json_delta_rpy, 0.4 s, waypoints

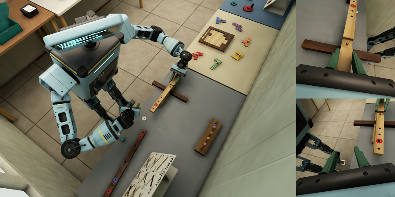R 338 -29 160, -34 74 -58, 91 41 0, 46. L 436 304 82, -1 -77 -64, -100 1 0, 32. Base. Camera 778 -442 1240, -31 40 -86, 83 56 -4

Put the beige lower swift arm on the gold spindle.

{"right": {"position": {"x": -0.1, "y": 0.0, "z": 0.0}}, "left": {"position": {"x": 0.1, "y": 0.0, "z": -9.8}, "rotation": {"roll": -0.2, "pitch": 0.0, "yaw": 0.0}, "grip": 0.00}, "base": {"forward": 0.2, "left": 0.2, "turn_left": 0.0}}
